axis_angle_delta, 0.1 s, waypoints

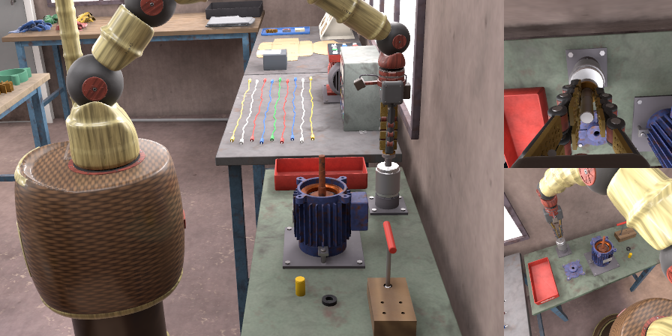R 751 22 184, -1 0 -100, -26 -97 0, 17. Base. Camera 153 -1464 796, 14 91 -39, 98 -18 -5

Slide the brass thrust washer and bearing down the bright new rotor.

position: 0.0 0.0 -1.8; rotation: 0.70 -0.65 0.29 0.3
base: 0.1 0.0 0.0
